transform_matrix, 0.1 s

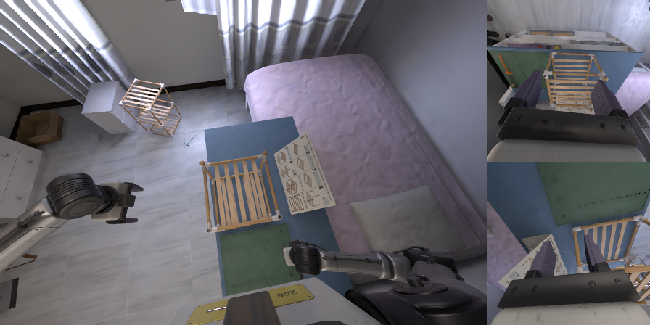R 85 -186 309, 0 0 -100, 0 100 0, 50. L 337 322 544, 0 -5 -100, 99 -14 1, 84. Base. Camera 215 -10 1064, 36 -6 -93, -17 -98 0
right matrix: -1.000 0.005 0.000 0.085 0.005 1.000 -0.002 -0.186 0.000 -0.002 -1.000 0.309; gripper: 0.050
left matrix: 0.143 0.990 0.004 0.337 0.989 -0.142 -0.048 0.322 -0.046 0.011 -0.999 0.544; gripper: 0.084
base: 0.000 0.000 0.000

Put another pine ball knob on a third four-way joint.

right matrix: -1.000 -0.004 0.000 0.038 -0.004 1.000 -0.002 -0.198 0.000 -0.002 -1.000 0.269
left matrix: 0.143 0.990 0.005 0.337 0.989 -0.142 -0.047 0.322 -0.046 0.012 -0.999 0.543
